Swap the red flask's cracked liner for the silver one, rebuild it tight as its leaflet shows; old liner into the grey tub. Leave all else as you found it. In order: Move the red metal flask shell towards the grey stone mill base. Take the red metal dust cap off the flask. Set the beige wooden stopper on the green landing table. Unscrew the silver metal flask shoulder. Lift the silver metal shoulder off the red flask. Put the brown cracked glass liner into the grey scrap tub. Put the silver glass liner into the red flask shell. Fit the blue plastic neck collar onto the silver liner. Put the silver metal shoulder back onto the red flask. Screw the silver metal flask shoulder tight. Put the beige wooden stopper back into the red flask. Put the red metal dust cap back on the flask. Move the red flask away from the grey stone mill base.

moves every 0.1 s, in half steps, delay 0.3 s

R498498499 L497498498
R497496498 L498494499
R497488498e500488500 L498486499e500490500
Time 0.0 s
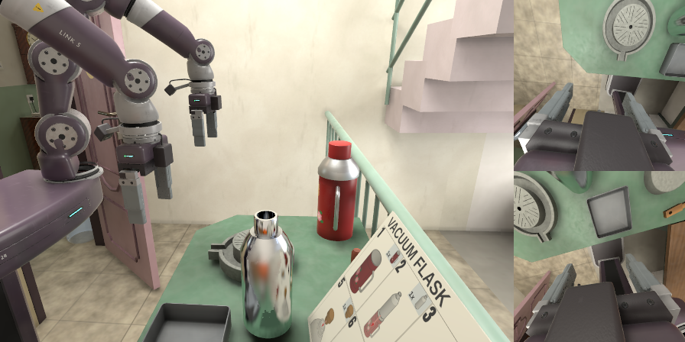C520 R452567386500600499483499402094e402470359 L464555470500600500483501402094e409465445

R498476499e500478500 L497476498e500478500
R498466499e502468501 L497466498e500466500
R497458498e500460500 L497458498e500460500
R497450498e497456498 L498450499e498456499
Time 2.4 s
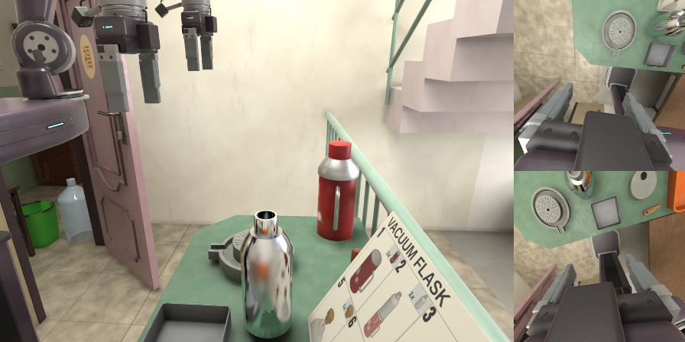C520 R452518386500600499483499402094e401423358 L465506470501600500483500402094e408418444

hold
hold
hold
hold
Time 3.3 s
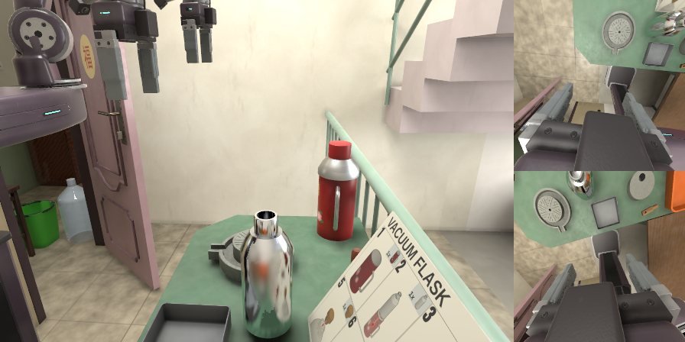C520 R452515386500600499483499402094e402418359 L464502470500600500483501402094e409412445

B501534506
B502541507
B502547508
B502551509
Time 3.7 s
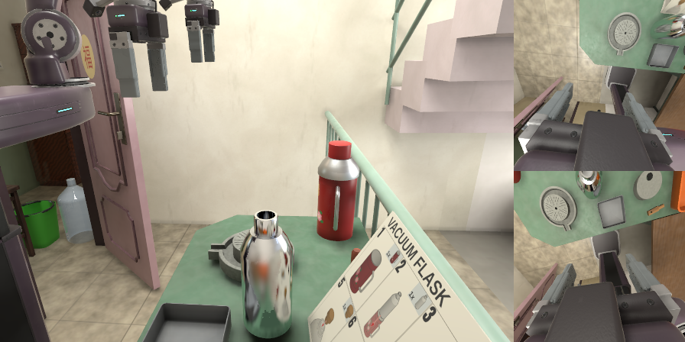C520 R454515396500600499484499401094e404418367 L466502480500600501484501401094e410412453

B502555509
B502559510
B502563511
B502564511
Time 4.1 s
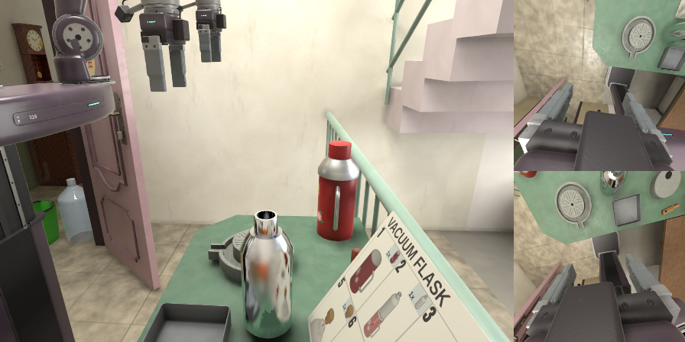C520 R458515419500600499486499401094e408418388 L468502504500600500486501401094e413412474

B502564511
B502564511
B502563511
B502562511
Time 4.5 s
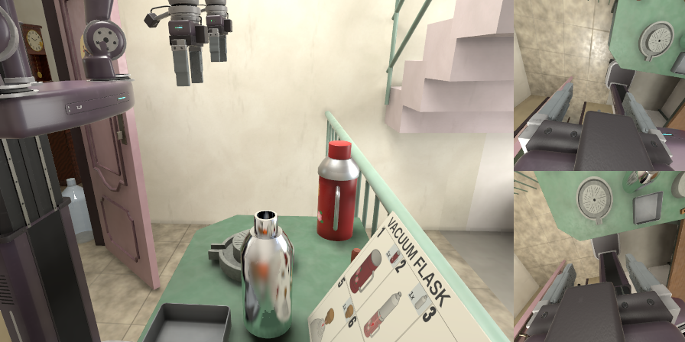C520 R463515450500600499490499401094e414418416 L469502534500600500490500401094e415412502

B502559510
B502555509
B502550509
B502546508
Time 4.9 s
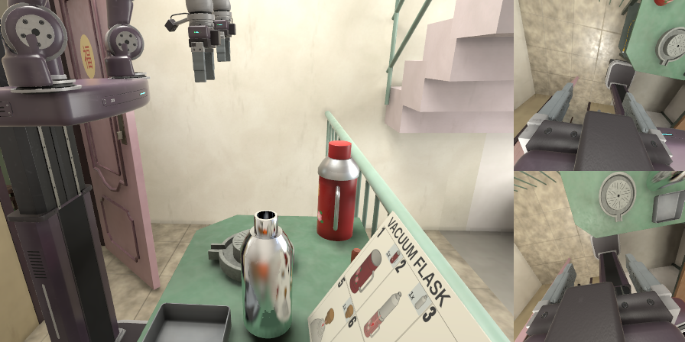C520 R466515480500600499493499400094e418418445 L470502565500600500493500400094e417412531

B501540507
B501534506
B501528505
B501520503
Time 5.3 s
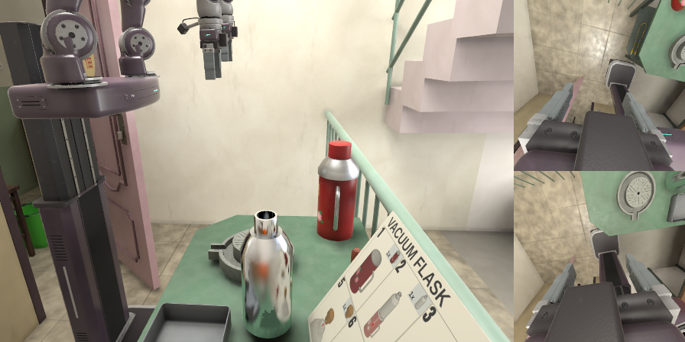C520 R468515504500600499495499400094e422418468 L470502589500600500495500400094e418412554

B500512502
hold
hold
hold
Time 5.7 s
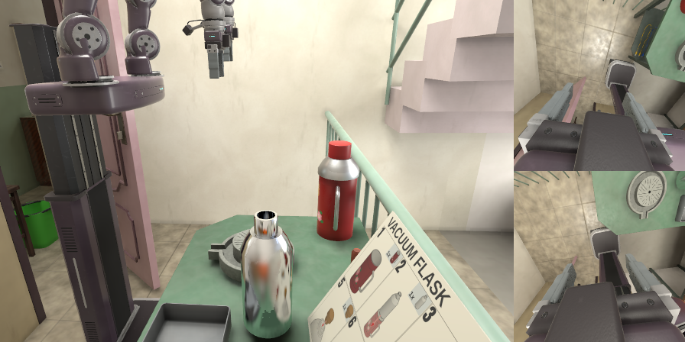C520 R469515516500600499497499400094e423417481 L470503601500600500497500400094e418412567

L498498499
hold
hold
hold
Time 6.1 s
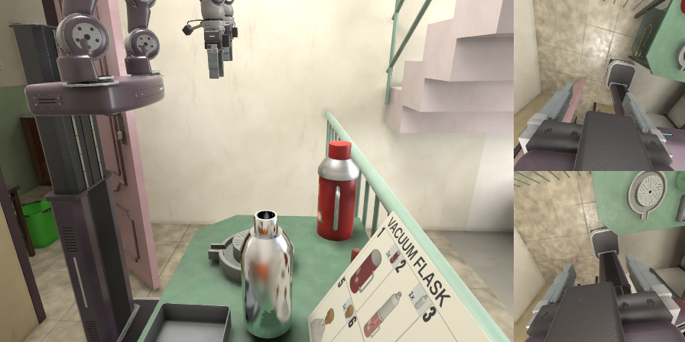C520 R469514515500600499497499400094e423417482 L469502600500600501497501400094e418412568

hold
hold
R513514483504502495460
R531534473509504489460
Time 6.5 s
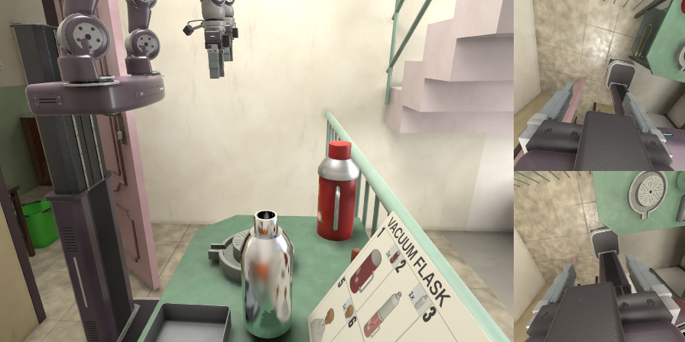C520 R469515517500600499497499400094e423418482 L470502601500600500497500400094e418412568

R548550464512506484460
R558560454512506481478
R564564446509506479500
R566564445508506476500
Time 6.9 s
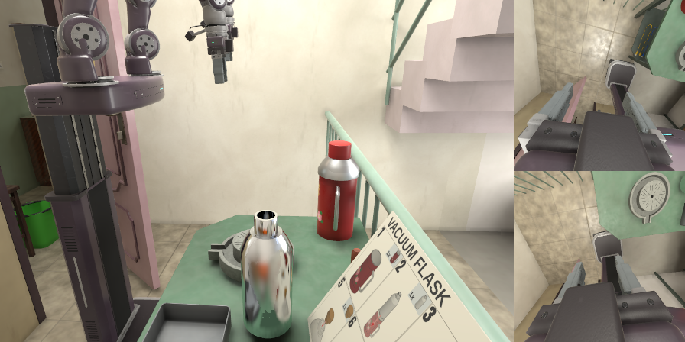C520 R473520513505600503495503400052e425418481 L469502601500600500497500400094e418412568

R564564446507506475500
R563564445504506475500
R559560447502504474500
R556556450501504476500e539550482 Le500498500
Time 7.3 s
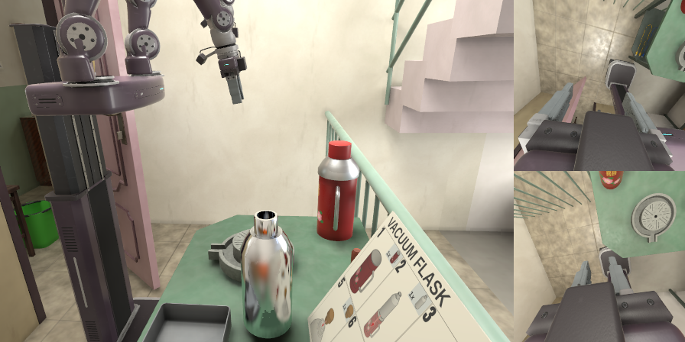C520 R488534502520598510492512401036e434424479 L470502601500600500497500400094e418412568

R555552452500502477500e514566475 Le500496500
R551550454500498480500e487582467 Le502496501
R547548453500496480500e474592465 Le502496501
R553554448500494477500e471608462 Le502496501
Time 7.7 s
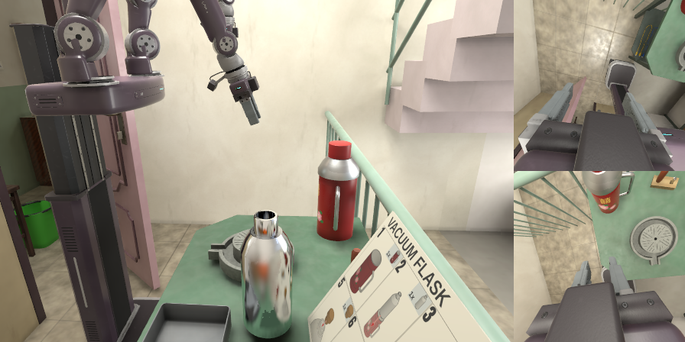C520 R501548492535593510491515401036e444433476 L470502601500600500497500400094e418412568

R556558447498494476500
R545546459497496480500
R530530470497496485500
R523524477497496488500
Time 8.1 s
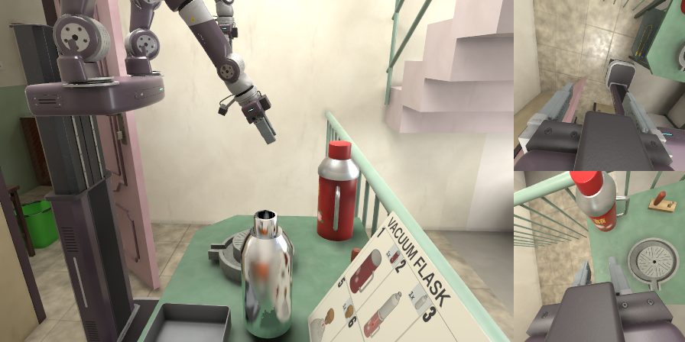C520 R512560482548587512496515401036e440454469 L469502601501600500497500400094e418411568

R521524476499498489500
R521526476500498487500e516532489 Le498506499
R530536470499496484500e521542486 Le502494501
R550552455494494478500e526574480 Le505490504
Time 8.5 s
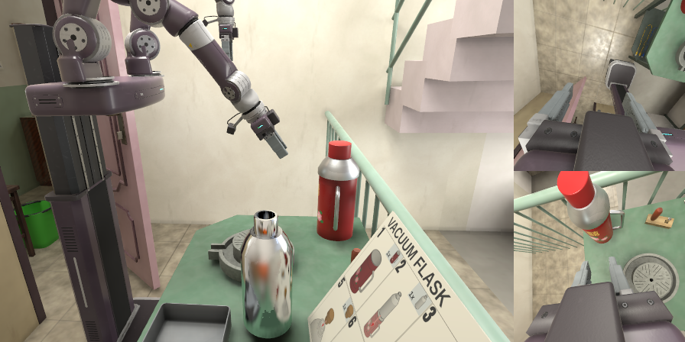C520 R520567475556582511500513401036e438470465 L470502601500600500497500400094e418411568

R562572442492492474500e524606473 Le502498501
R569570437491492473500e520612470 Le500498500
R561562444492494474500e521604473 Le500498500
R559558447492494474500e528598474 Le502498501
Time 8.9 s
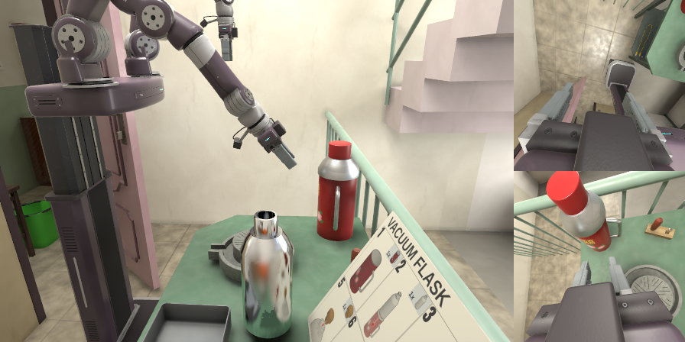C520 R527575470564576512505512401036e442478463 L469502601501600500497500400094e418412568

R551550454491494475500
R538540464493496480500
R524526476495498486500
R510510487e517512491
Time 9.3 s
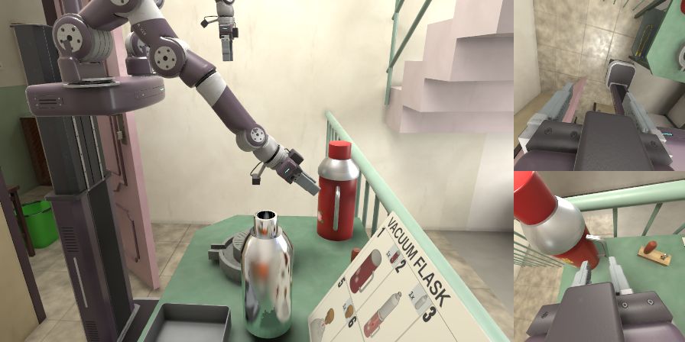C520 R542589458576564512512504401036e449500456 L470502601500600501497501400094e418411568

R500502497500500497500
hold
R497498500
hold
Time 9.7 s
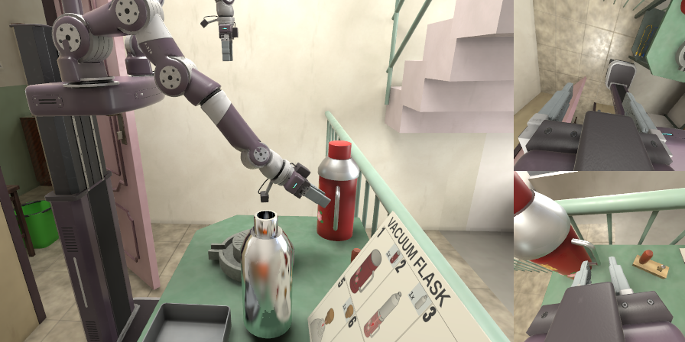C520 R546594453580558512514500401036e452510453 L470502601500600501497501400094e418411568

hold
R498496499
hold
R497496500
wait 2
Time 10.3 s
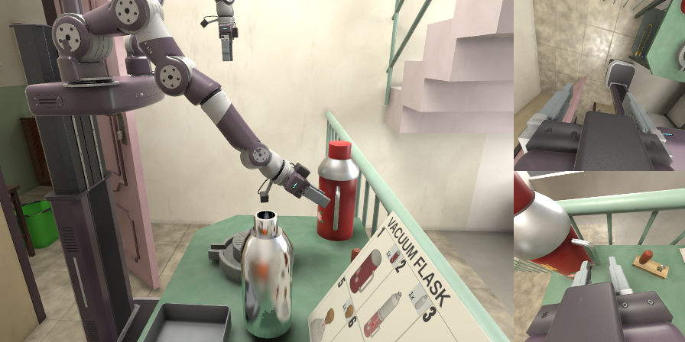C520 R546594453581558512514500401036e452510453 L470502601500600500497500400094e418411569

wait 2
R494502501500498503500
R489508504502498507500e501500498
R485512506503498510500e500502500
R480518507500496513500e503500500
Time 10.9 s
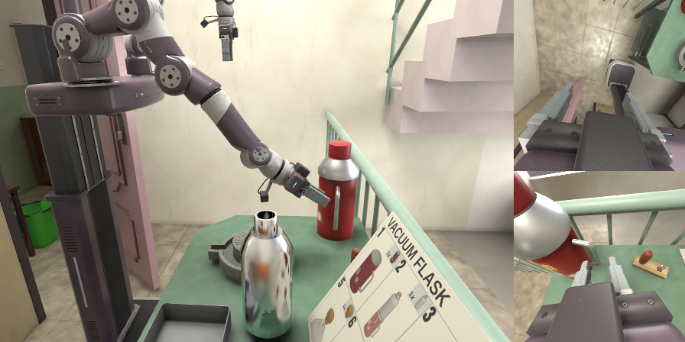C520 R546594453580558512514500401036e452510453 L470502601500600500497500400094e418411569

R476522504501496516500e504498498
R470526502501498518500e504498498
R467528497498500522500e503496500
R467528490494500524500e504496501
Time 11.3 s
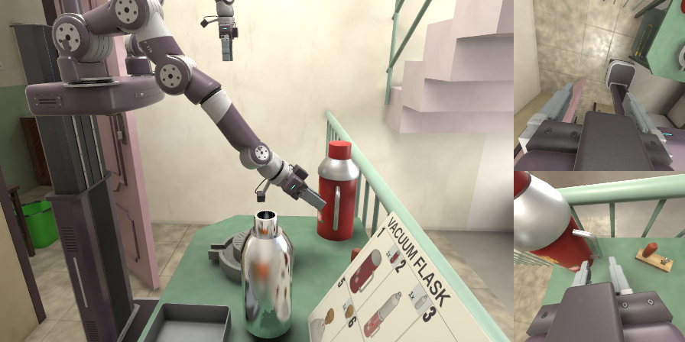C520 R543597455575565514517503401036e452509453 L470502601500600500497500400094e418411569

R468526483491504521500e506496499
R468524473488506519500e506494499
R474518465485508516500e506496499
R481512460483512512500e507496501
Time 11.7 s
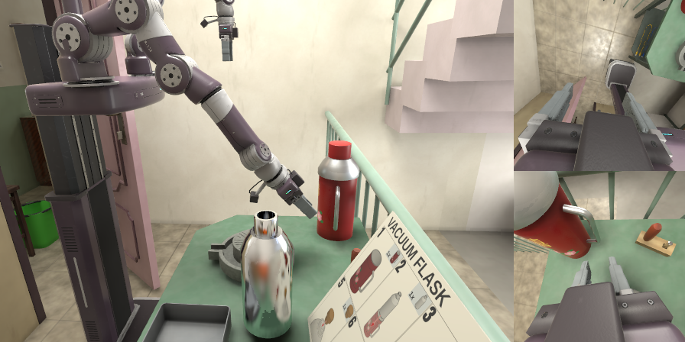C520 R536604454563576513516503401036e453509453 L469502601500600500497500400094e418411569

R490502457481514505500e507496501
R500494457481512498500
R512486461485512491500e507496501
R522478469487510485500e509496502
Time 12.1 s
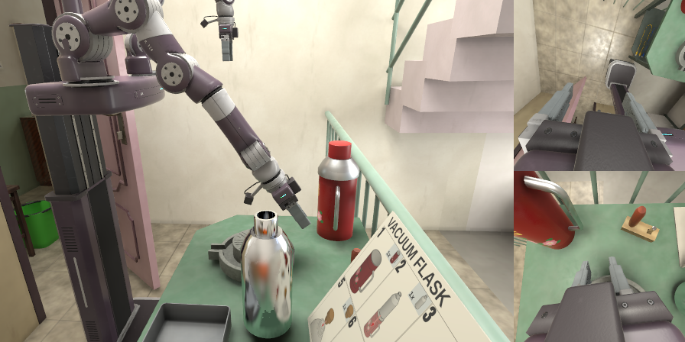C520 R531608446555583500509494401036e453508453 L470502601500600500497500400094e418411569

R529472482490504480500e506496502
R532468494494500478500e506496502
R534468508501498476500e506498502
R533468520507494478500e504498501
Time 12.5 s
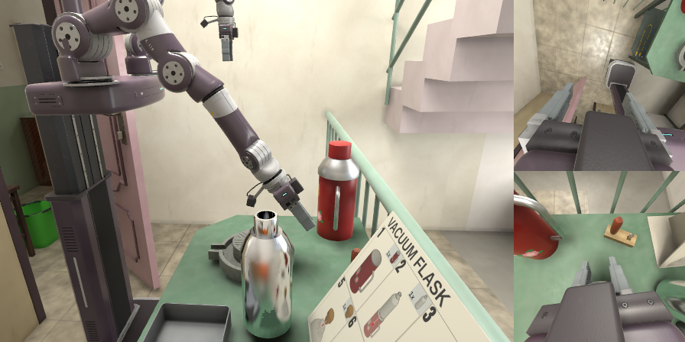C520 R535605438561578486500482402036e454508453 L470502601500600500497500400094e419411569

R527472531510490480500e503500500
R522474537513488483500e503500500
R515480539515486487500e503500500
R511482539516486489500e503500500
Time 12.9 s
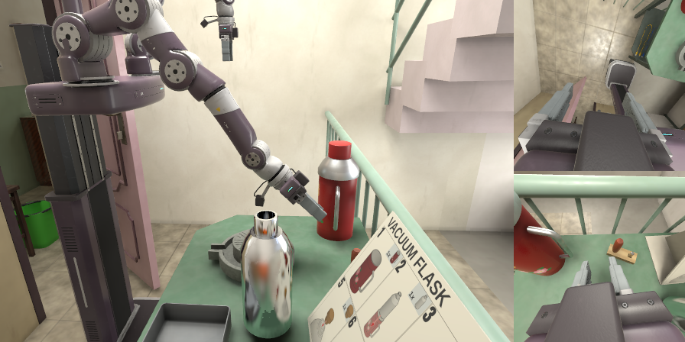C520 R543599441573567489500483401036e455507453 L470502601500600500497500400094e418411569

R506486538515488491500e503502500
R502490534512490494500e503500500
R498494526510492497500e503500500
R498494516508492499500e501500498
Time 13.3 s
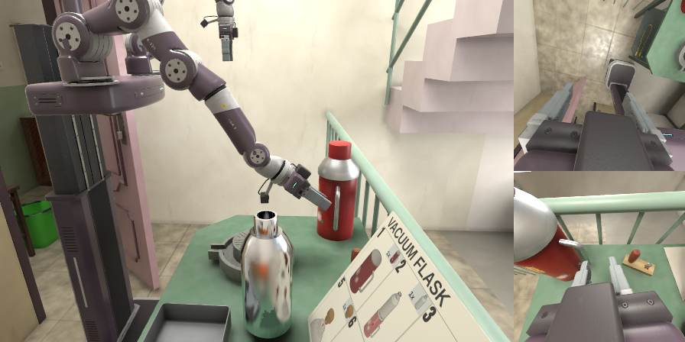C520 R546595449580560503509494401036e456507453 L470502601500600500497500400094e418411569

R497496508
R498498503
hold
hold
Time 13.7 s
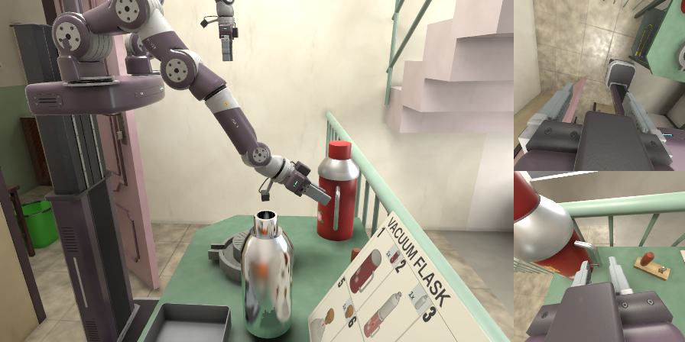C520 R546594454580558511514500401036e456506453 L470502601500600500497500400094e419411569

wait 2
R515514504500498500500
R531530509500496500500
R540534511
R543532510500498500500
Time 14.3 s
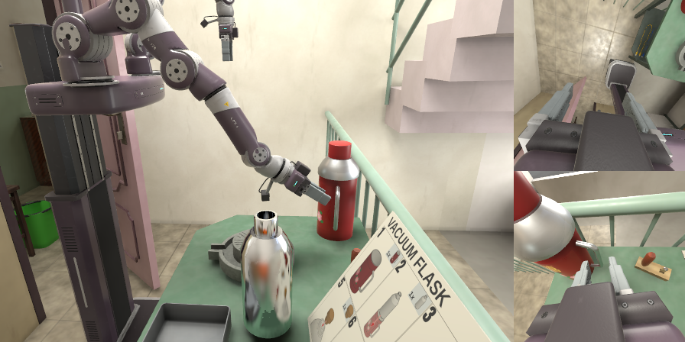C520 R546594455580558512514500401036e456507453 L470502601500600500497500400094e418411569

R539528508
R534524506
R518512503500500497500
hold
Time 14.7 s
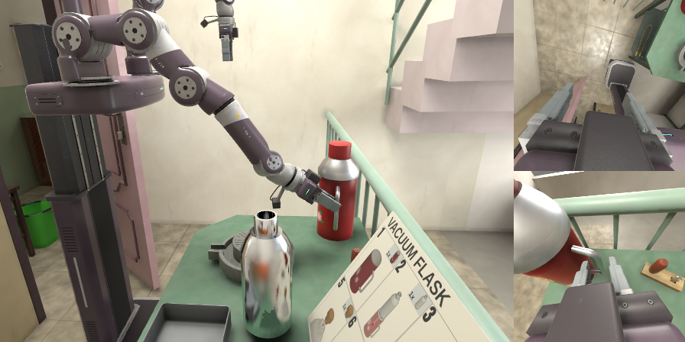C520 R555601457580559514517500401036e460518454 L470502601500600500497500400094e418411569

hold
R498498499500500500500
hold
R497498500500500500464
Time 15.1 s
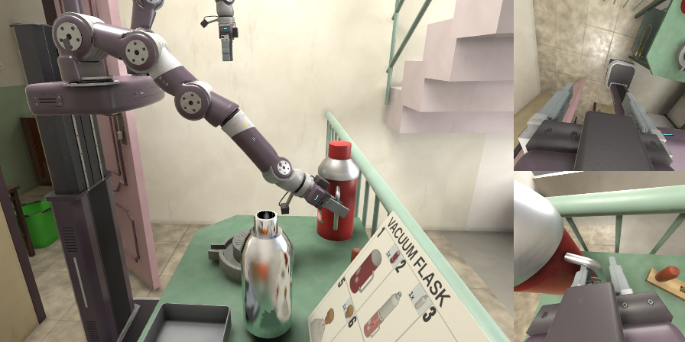C520 R560605457580558514517500401036e462525454 L470502601500600500497500400094e418411569

R497498500
hold
hold
R497492498
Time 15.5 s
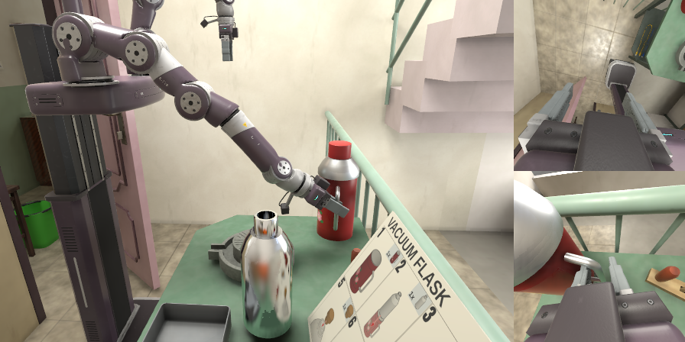C520 R560605457580558514517500401027e462525454 L470502601500600500497500400094e418411569

R497482498
R498472499
R500468500
R497466500
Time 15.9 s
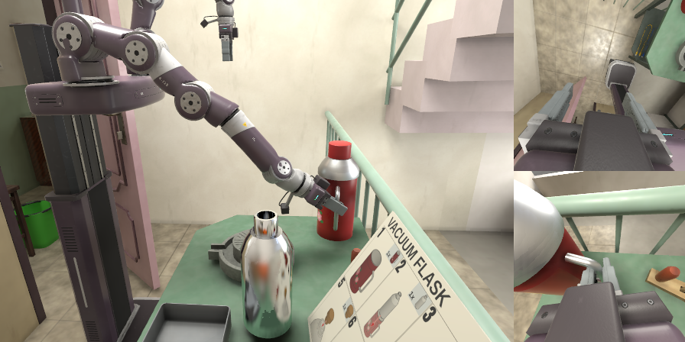C520 R560605457580558514517500401016e462525455 L470502601500600500497500400094e418411569

R494464501
R496468502
hold
R497488500
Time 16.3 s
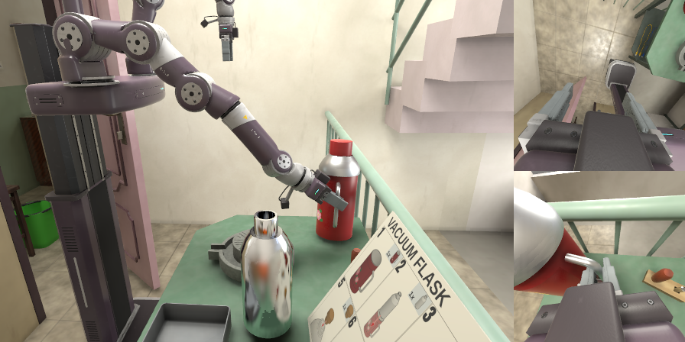C520 R560600457580559513517498401016e462519455 L470502601500600500497501400094e418411569

hold
hold
hold
hold
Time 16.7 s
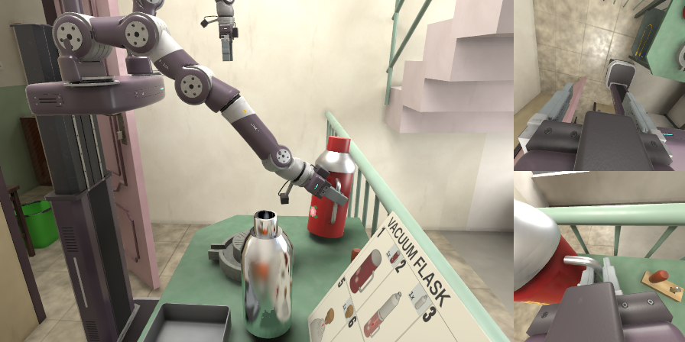C520 R560597457580559513517497402016e463515455 L470502601500600500497500400094e418411569

R496492502508500499500
hold
R494492501506500499500
hold
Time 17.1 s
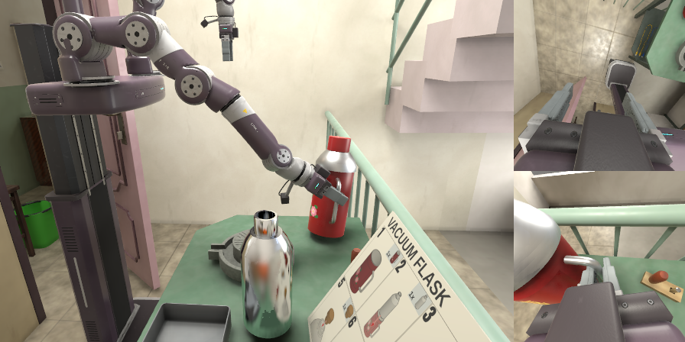C520 R560597457580559513517497402016e463515455 L470502601500600500497500400094e418411569

hold
R474492508507502498500
R452492513507506498500
R438490518506508499500e473472515 Le504504501
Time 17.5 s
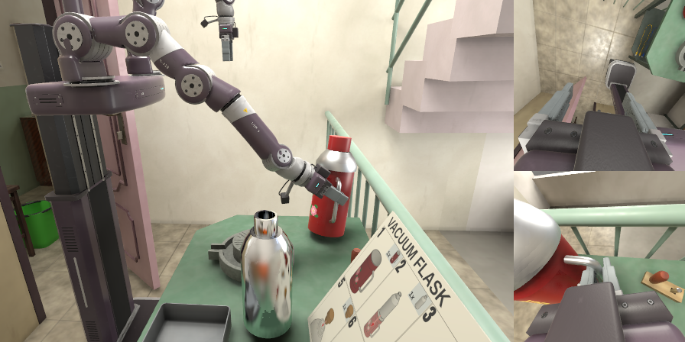C520 R560597457580559513517498402016e463515454 L470502601500600500497501400094e418411569

R433490519503506500500e474468518 Le503504500
R431492520503506500500e472470516 Le500502500
R431494517506508499500e472474516 L497500498500500500496e503502502
R427502517502506501500 L501506483500502500500
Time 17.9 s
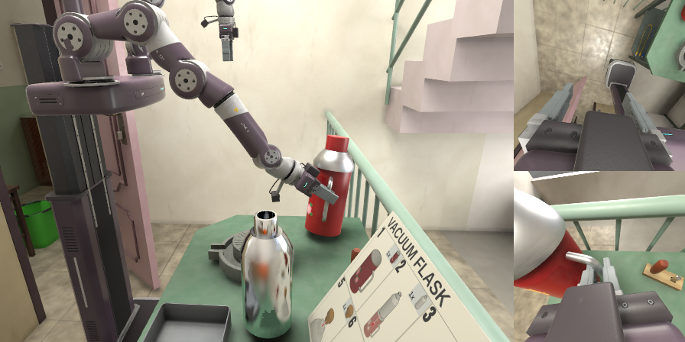C520 R552596460581558511514499401016e458511457 L470502601500600501497501400094e418411569

R431502517500506503500 L505514464500506500500
R429502516500506503500 L511526443500510500500
R431502515500504503500 L513534424500514500500
R429502513500504503500e487480517 L516538411498518499500e509500489
